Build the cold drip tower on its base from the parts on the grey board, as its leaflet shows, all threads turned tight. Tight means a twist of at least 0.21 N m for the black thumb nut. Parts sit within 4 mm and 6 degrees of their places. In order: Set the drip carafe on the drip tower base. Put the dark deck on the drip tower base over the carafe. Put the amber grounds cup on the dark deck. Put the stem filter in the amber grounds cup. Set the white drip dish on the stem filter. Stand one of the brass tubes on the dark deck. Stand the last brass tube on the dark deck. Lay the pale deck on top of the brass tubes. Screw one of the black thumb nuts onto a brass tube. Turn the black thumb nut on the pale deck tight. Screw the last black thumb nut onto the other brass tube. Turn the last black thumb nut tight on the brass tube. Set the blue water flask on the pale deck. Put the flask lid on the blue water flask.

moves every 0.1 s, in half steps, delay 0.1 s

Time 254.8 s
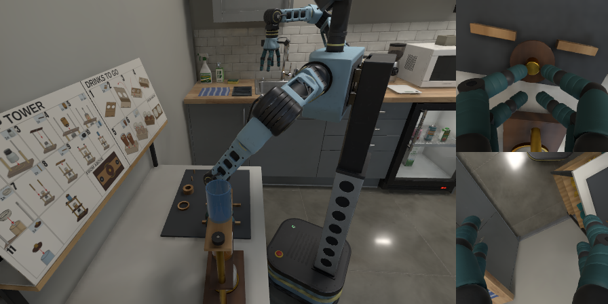C529 R553556571500600500445500416112t519434631i519566631m481566631r481434631e625503597 L487664407500600500599500510008t518515628i519490626m481491627r481509626e527547387

L504510499t500509504i500484506
L502508501i500489503
Lt500501501i500496501
Li500499500
Lt500500499i500501499
Li500501500
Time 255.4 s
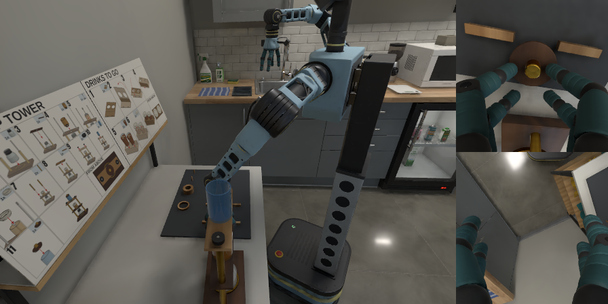C529 R553556571500600500445500416112t519434631i519566631m481566631r481434631e625503597 L487666407500600500599500510030t518523631i519476631m481477631r481523631e526548387

Li500501500
Lt500495500i500504500m500504500r500496500
L502498500t500496500i500505500
Lt500496500i500505500m500504500r500496500
Lt500496500i500505500m500504500r500496500
Lt500496500i500505500m500504500r500496500
Lt500496500i500505500m500504500r500496500
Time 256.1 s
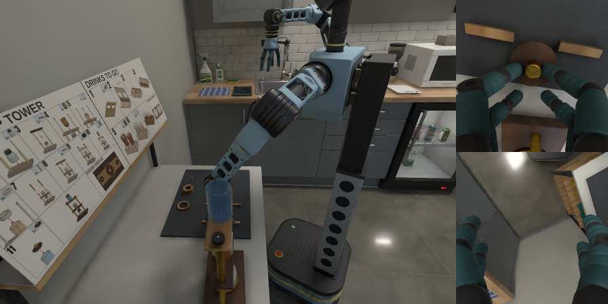C529 R553556571500600500445500416112t519434631i519566631m481566631r481434631e625503597 L487666407500600500599500510020t518518631i519482631m481481631r481519631e526548387

Lt500496500i500505500m500504500r500496500
Lt500501500i500499500m500504500r500496500
Lt500501500m500504500r500496500
Lm500504501r500496501
Lm500504501r500496501
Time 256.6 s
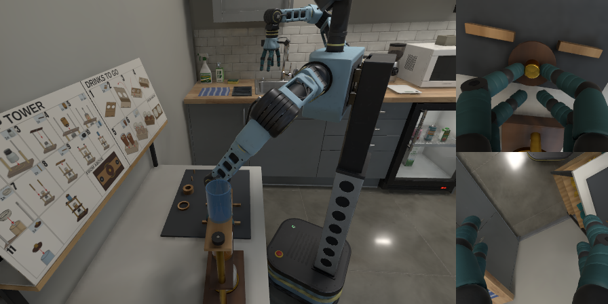C529 R553556571500600500445500416112t519434631i519566631m481566631r481434631e625503597 L487666407500600500599500510016t518516631i519484631m481487631r481513631e526548387

Li500501500m500505500r500496500
Lm500506500r500494500
Lt500499500i500502500m500502499r500498499
Lt500494498i500508497m500507496r500492496
Lt500490496i500515494m500513493r500487493
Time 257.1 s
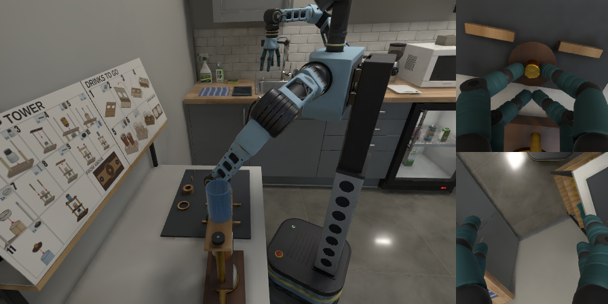C529 R553556571500600500445500416112t519434631i519566631m481566631r481434631e625503597 L487666407500600500599500510016t518516631i519484631m481493631r481507631e526548387

L502494501t500488496i500517493m500516492r500484492
L502480501t500490496r500486493
L502458500m500514493
L502430500
L504404499e554454475
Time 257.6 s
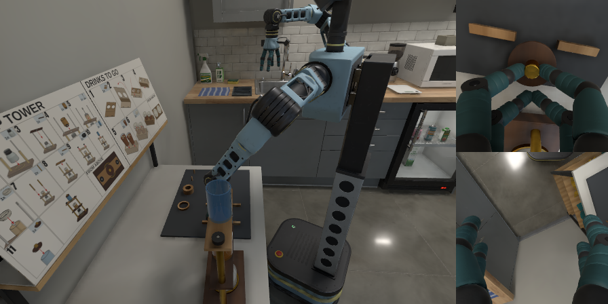C529 R553556571500600500445500416112t519434631i519566631m481566631r481434631e625503597 L487663407500600500599500510012t518514630i519486631m481495630r481506630e528546386

L502382501e564448474
L502370501500500500500e570448477
L502362501e573452480
L502360500
L503360497
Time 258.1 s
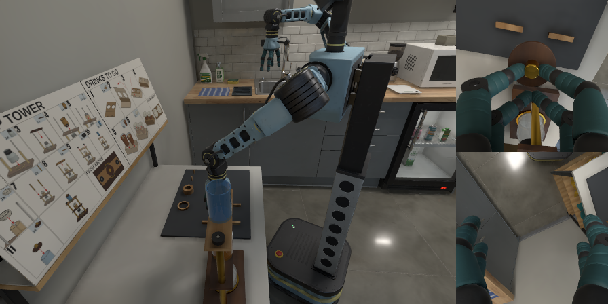C529 R553556571500600500445500416112t519434631i519566631m481566631r481434631e625503597 L487639407499600500599501510012t518514630i519486631m481495630r481506630e541536381

L502362489
L497364478
L493368463
L487374446e539488499
L483382432e529494499
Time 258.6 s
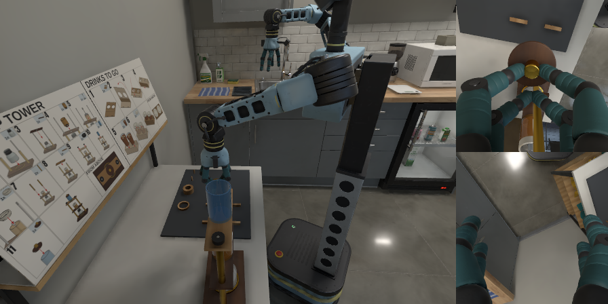C529 R553556571500600500445500416112t519434631i519566631m481566631r481434631e625503597 L486610403499600500599501510012t518514630i519486631m481495630r481506630e555528380

L481388420500500500500e518496500
L479392413e506496501
L480394408
L482398408
L486402402
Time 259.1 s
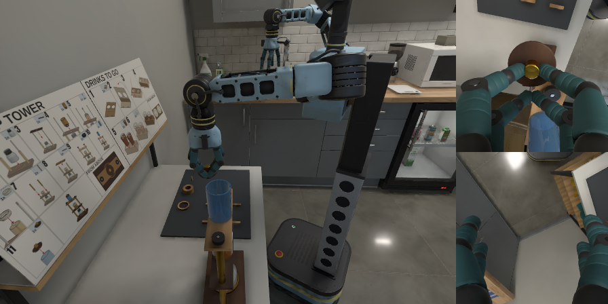C529 R553556571500600500445500416112t519434631i519566631m481566631r481434631e625503597 L482586387499600500599501510012t518514630i519486631m481495630r481506630e559527380

L498410400
L523432391
L546456392
L561480405
L562496425
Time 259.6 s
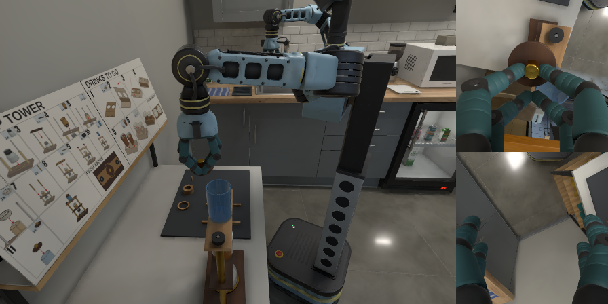C529 R553556571500600500445500416112t519434631i519566631m481566631r481434631e625503597 L483570365499600501600501510012t518514630i519486631m481495630r481506630e558525381

L548506451
L530506472
L516502488
L507500496
hold
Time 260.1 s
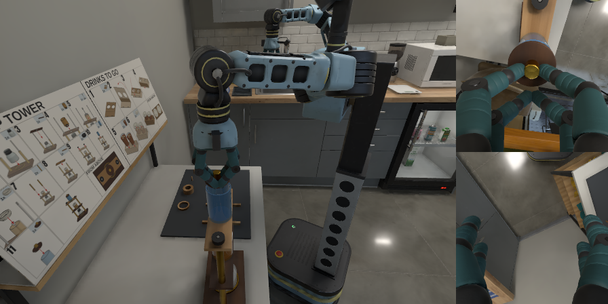C529 R553556571500600500445500416112t519434631i519566631m481566631r481434631e625503597 L491570354499600500599501510012t518514630i519486631m481495630r481506630e563526380

hold
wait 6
L504502501
L504506501
L504510501
L502510501
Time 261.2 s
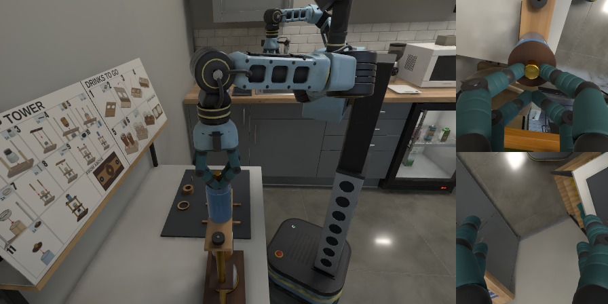C529 R553556571500600500445500416112t519434631i519566631m481566631r481434631e625503597 L492571354499600500599501510012t518514630i519486631m481495630r481506630e563526380

L502510501
L502512501
L504512501
L504512501
L504512499
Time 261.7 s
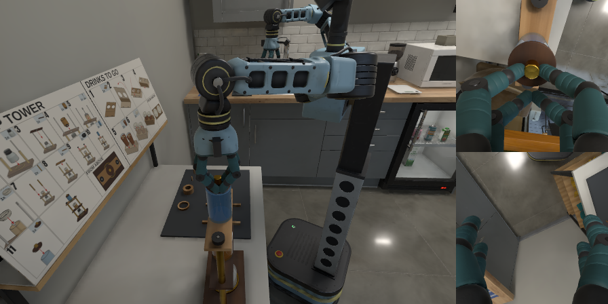C529 R553556571500600500445500416112t519434631i519566631m481566631r481434631e625503597 L492573354499600500599501510012t518514630i519486631m481495630r481506630e564527380

L502512500
hold
L502498501
hold
hold
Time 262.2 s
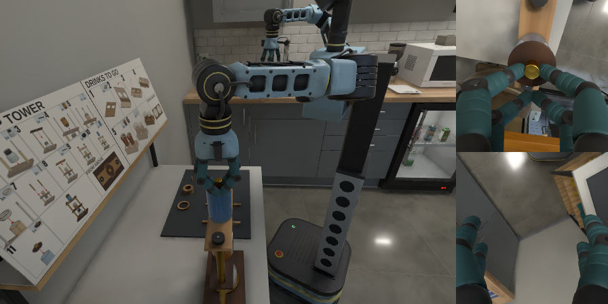C529 R553556571500600500445500416112t519434631i519566631m481566631r481434631e625503597 L492575354499600500599501510012t518514630i519486631m481495630r481506630e564527380

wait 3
Lt500492497i500515494m500513494r500487494
Lt500496499i500507498m500506498r500494498
Lt500501500i500499500m500499500r500501500
Lt500503500i500497500m500497500r500503500
Lt500504500i500495500m500496500r500504500
Lt500513500i500487500m500482500r500517500
Lt500515501i500483500m500481501r500519501
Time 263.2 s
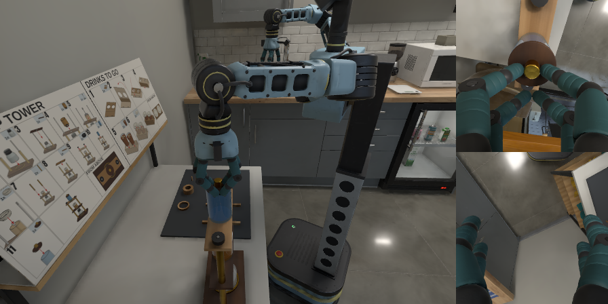C529 R553556571500600500445500416112t519434631i519566631m481566631r481434631e625503597 L492575354499600500599501510019t518517630i519482631m481491630r481509630e564527380

Lt500515500i500483499
Lt500511500i500492500m500491500r500509500
Lt501500500i500502500
Lt500496501r500502500
Lt500494500
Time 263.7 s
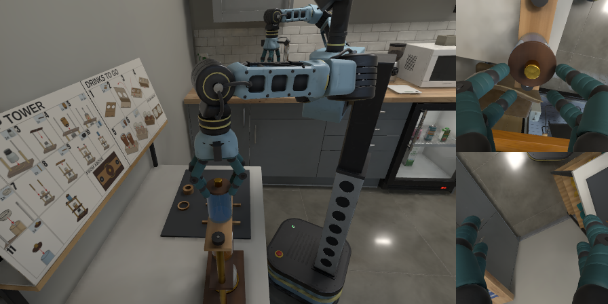C529 R553556571500600500445500416112t519434631i519566631m481566631r481434631e625503597 L492575354499600500599501510048t519533631i519468631m481473631r481527631e564527380

hold
hold
Li500501500
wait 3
L502496501
L501480506
L500456510
L495450538
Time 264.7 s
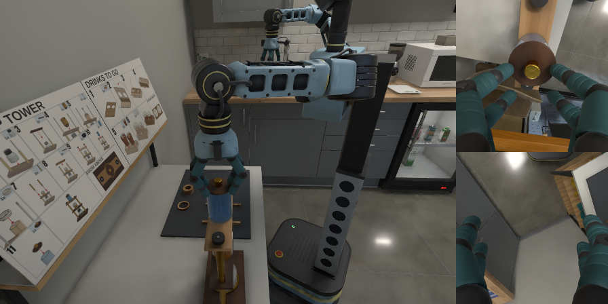C529 R553556571500600500445500416112t519434631i519566631m481566631r481434631e625503597 L492574354499600500599501510040t518528631i519472631m481472631r481528631e564527380

L487460575
L482490605
L483522617
L484548621
L486562619
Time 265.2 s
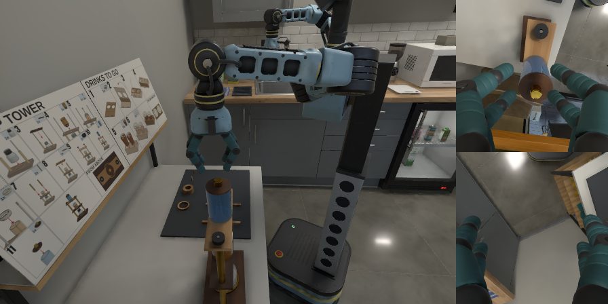C529 R553556571500600500445500416112t519434631i519566631m481566631r481434631e625503597 L488569369499600499599501510040t518528631i519472631m481472631r481528631e564525381

L487568616
L489572616
L490572618
L490572618
L489574616
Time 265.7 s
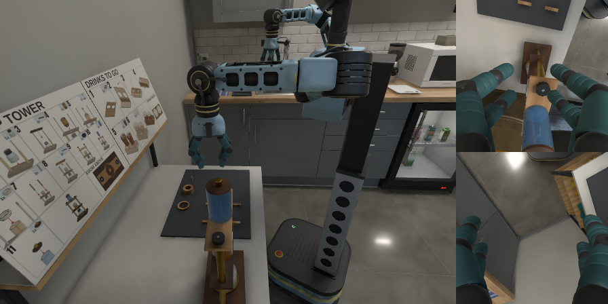C529 R553556571500600500445500416112t519434631i519566631m481566631r481434631e625503597 L485584394499600499599501510040t518528631i519472631m481472631r481528631e560526380

L489574616
L489574616
L490572618
L490572618
L490572618
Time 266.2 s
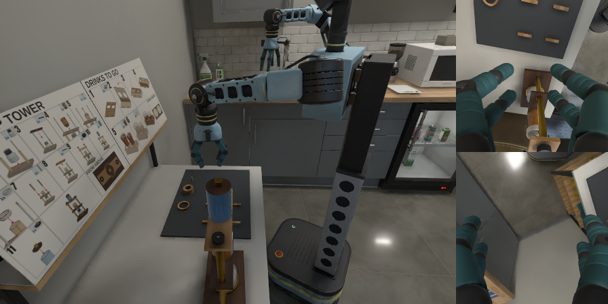C529 R553556571500600500445500416112t519434631i519566631m481566631r481434631e625503597 L481599418499600499599501510040t518528631i519472631m481472631r481528631e547530381

L489574616
L489574616
L489572614
L488570612
L491560599
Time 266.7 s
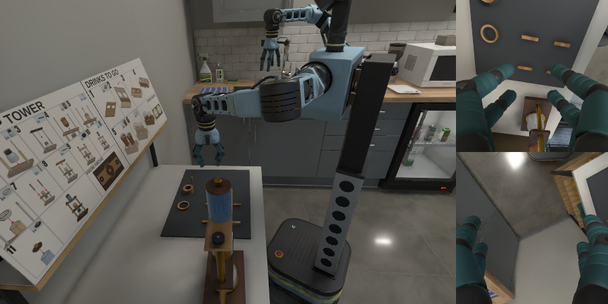C529 R553556571500600500445500416112t519434631i519566631m481566631r481434631e625503597 L478615443500600499599500510040t518528631i519472631m481472631r481528631e527541387

L495548580
L498530552
hold
hold
L502500501
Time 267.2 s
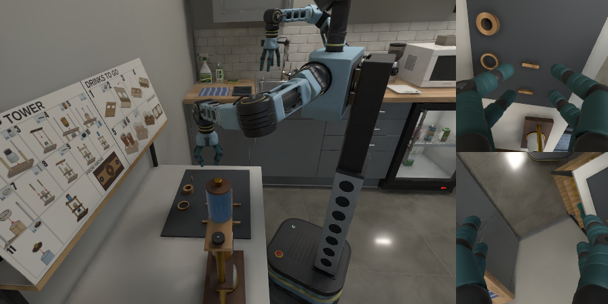C529 R553556571500600500445500416112t519434631i519566631m481566631r481434631e625503597 L476625458499600500599501510040t518528631i519472631m481472631r481528631e517553395

hold
hold
hold
hold
hold
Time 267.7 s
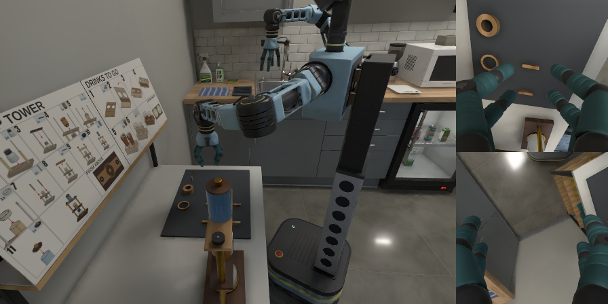C529 R553556571500600500445500416112t519434631i519566631m481566631r481434631e625503597 L476625458499600500599501510040t518528631i519472631m481472631r481528631e517553395

hold
hold
hold
hold
hold
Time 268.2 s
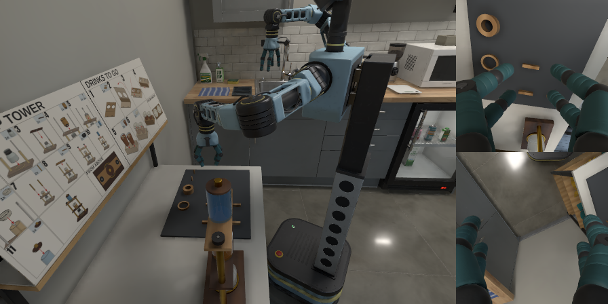C529 R553556571500600500445500416112t519434631i519566631m481566631r481434631e625503597 L476625458499600500599501510040t518528631i519472631m481472631r481528631e517553395

done
